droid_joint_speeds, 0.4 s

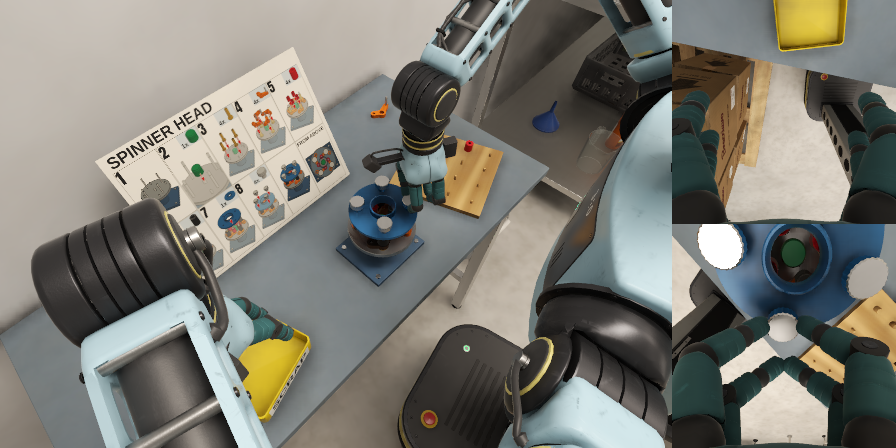R joints 134 13 -123 115 129 -62 121, 344 -27 163, -6 -6 -100, 72 -69 0, 18, tips 18 -18 131, 19 17 131, -19 6 127, -19 -7 127. L joints 15 112 8 113 -61 102 -65, 351 390 316, 0 0 -100, 0 -100 0, 112, tips 19 66 131, 19 -66 131, -19 -66 131, -19 66 131. Torso joints 664. Base. Camera 184 406 739, 36 -44 -82, -82 -57 -5

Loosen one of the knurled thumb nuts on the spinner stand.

[-0.25, 0.14, 0.22, -0.01, -0.42, -0.21, -2.03, 0.99, 0.000, 0.034, -0.035, 0.000, -0.035, -0.060, 0.000, -0.035, -0.048, 0.000, 0.038, -0.049, -0.02, 0.01, 0.02, 0.00, 0.01, 0.00, 0.00, 0.00, 0.000, 0.000, 0.000, 0.000, 0.000, 0.000, 0.000, 0.000, 0.000, 0.000, 0.000, 0.000, -0.001, 0.000, 0.000, 0.000]
